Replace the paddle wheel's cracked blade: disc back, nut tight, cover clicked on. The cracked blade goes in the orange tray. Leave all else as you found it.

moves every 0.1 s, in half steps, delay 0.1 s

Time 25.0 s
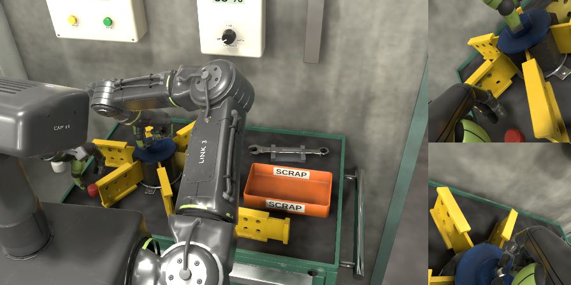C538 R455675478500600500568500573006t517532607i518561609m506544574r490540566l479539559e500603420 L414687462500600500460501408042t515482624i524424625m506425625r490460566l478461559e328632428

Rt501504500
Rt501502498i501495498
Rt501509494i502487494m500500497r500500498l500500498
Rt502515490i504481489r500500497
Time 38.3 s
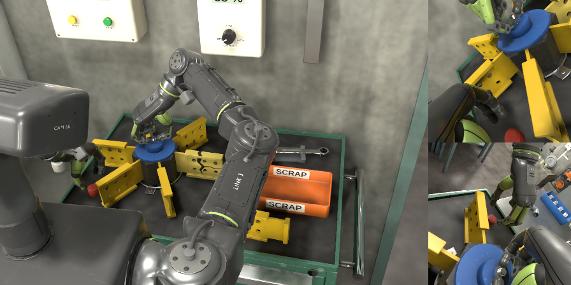C538 R453674479499600500404499472005t518532606i518561608m507544566r490542558l479541553e512638424 L414687462500600500460501408042t515482624i524424625m506425625r490460566l478461559e328632428

R503500497501566498500t500495500i500504500
R506498496501594498500e585500465
R506496496502598501500t500499500i500503500m500500501r500500501l500500501
R502496496501594503500t499500500m500499504r500500502l501499503e557476470
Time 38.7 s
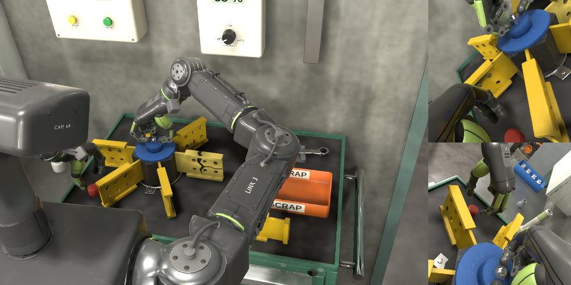C538 R454675479501600500402501519012t518527606i518565608m507544567r490542559l478541554e522639420 L414687462500600500460501408042t515482624i524424625m506425625r490460566l478461559e328632428

R500498496501588503500i499501500m500500505r499500503l501499504
R500496496501586503500m500500505r499500503l501498503
R502496496499588502500m500500504r500500502l500499502
R502496496499588502500r500500502l500500502
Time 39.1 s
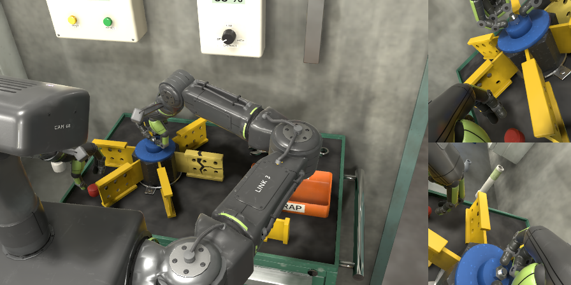C538 R454675478500600500434500575012t518528606i517566608m507544572r490541563l479539558e531633415 L414687462500600500460501408042t515482624i524424625m506425625r490460566l478461559e327632428

R500498496499592502500
R500498496499600502500r500500502l500500501
R499498497499606502500r500499501
R499498497500608500500r500499501
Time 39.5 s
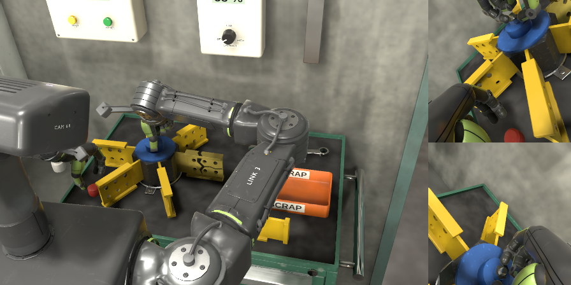C538 R454675478500600500499500600012t518528606i517566608m507543574r490541565l478539559e526627418 L414687461500600500460501408042t515482624i524424625m506425625r490460566l478461559e328632428

R500498496500610500500e406490536
R500498496500610500500e402488530
R500500496498608499500e395466520
R500500496498608499500e396474514
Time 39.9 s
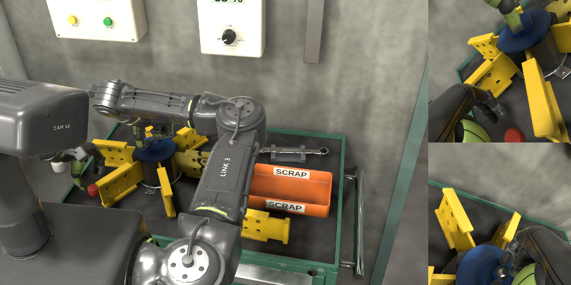C538 R454675478500600500571500570012t518528606i517566608m507543574r490540566l478539559e508625425 L414687462500600500460501408042t515482624i524424625m506425625r490460566l478461559e328632428

R500496496500590500500t500505500i501495500
R501498494500554500500
R504498495500522500500i501495500
R503498497499502502500i500501500
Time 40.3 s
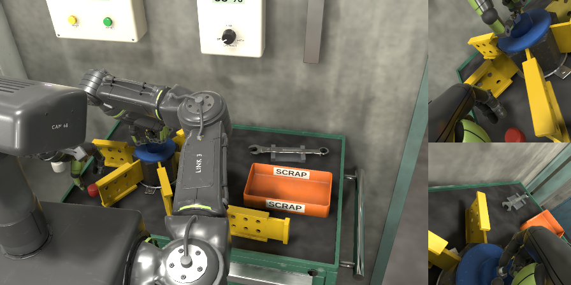C538 R454675478501600500597499523006t518532606i518563608m507543574r490540566l478539559e491623427 L414687462500600500460501408042t515482624i524424625m506425625r490460566l478461559e328632428

R502498496500474500500t500499500i500498499e515484496
R501498498500434500500t501505497i501492496m500500498r500500498l501500498e547460488
R503498499500404500500t501511494i502486493m500500497r500500497
R503496497500394500500m500500497r500500497l501500497
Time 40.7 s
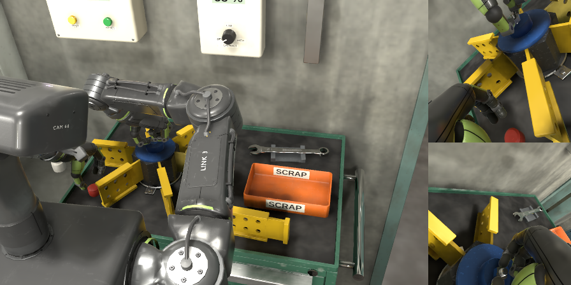C538 R454675478500600500585500552005t518533606i518561607m507543573r490540565l479539558e496619426 L414687462500600500460501408042t515482624i524424625m506425625r490460566l478461559e328632428

R502496496500394500500t501510496i502488495m500500497r500500497
R501496498501394498500t501509496i502489495m500500497r500500497l501500497
R501496498503412499500t501508496i502490495m500500497r500500497
R501498498502454501500t501506497i502492496m500500497r500500497l500500498
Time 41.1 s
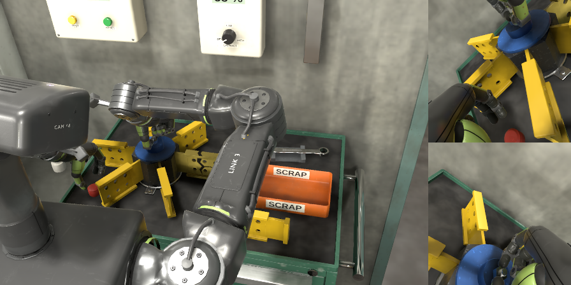C538 R454675478500600500524500597004t518533606i518561608m507543569r490540561l479539555e515618421 L414687462500600500460501408042t515482624i524424625m506425625r490460566l478461559e328632428

Rt500504498i501494497m500500497r500501497l500500498
Rt500503499i501495498m500500497l500501498
Rt500502499i500496498m500500497r500501498
R501498498500482500500t500501499i500497498m500501499r500502499l500501499
